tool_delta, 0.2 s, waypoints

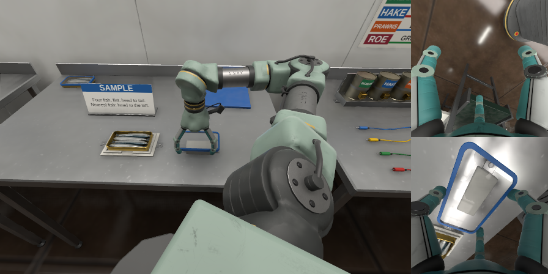R -31 471 455, 0 100 0, -3 0 -100, 116, tips 0 -72 146, 54 32 147, -54 33 147. L -400 291 -535, 0 100 0, 47 0 88, 142, tips 0 82 147, 71 -41 147, -71 -41 147. Base. Head -62 44. Camera 524, 0 69 72, 100 0 0

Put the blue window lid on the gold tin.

R453497492500500500498t500505501i501498500m499498500 L500500500 B500500500 E500500
